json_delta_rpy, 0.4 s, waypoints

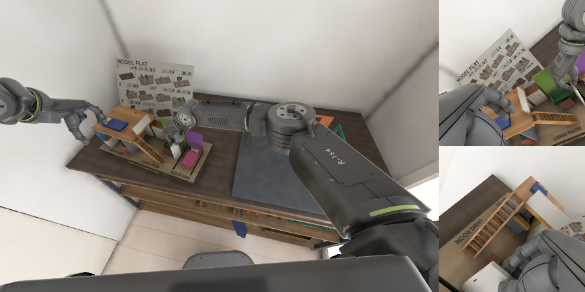R 554 157 125, -2 0 -100, 43 90 -1, 1, tips 12 32 105, 19 46 106, 5 46 105, -8 36 47, -19 35 42. L 442 312 328, 0 0 -100, -99 17 0, 60, tips 13 -3 105, 20 -75 105, 5 -75 105, -8 -33 56, -18 -33 50. Base. Camera 129 -2 640, 61 -4 -79, -6 -100 0

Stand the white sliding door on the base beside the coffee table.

{"right": {"position": {"x": 1.5, "y": 0.1, "z": -3.5}, "rotation": {"roll": 0.3, "pitch": 0.3, "yaw": 0.0}, "grip": 0.00, "thumb": {"thumb_x": 1.0, "thumb_y": 7.0, "thumb_z": -2.0}, "index": {"index_x": -1.0, "index_y": -4.0, "index_z": -1.0}, "middle": {"middle_x": 0.0, "middle_y": -3.0, "middle_z": -1.0}, "ring": {"ring_x": -0.1, "ring_y": -0.7, "ring_z": 0.7}, "little": {"little_x": 0.2, "little_y": 0.0, "little_z": 0.0}}, "left": {"position": {"x": -0.4, "y": 0.3, "z": 0.0}, "thumb": {"thumb_x": 0.2, "thumb_y": -0.4, "thumb_z": 0.0}, "index": {"index_x": 0.2, "index_y": 0.4, "index_z": -0.1}, "middle": {"middle_x": 0.0, "middle_y": 0.7, "middle_z": 0.3}, "ring": {"ring_x": 0.0, "ring_y": 0.0, "ring_z": 0.5}, "little": {"little_x": 0.3, "little_y": 0.3, "little_z": 0.6}}, "base": {"forward": -0.1, "left": 0.1, "turn_left": 0.0}}
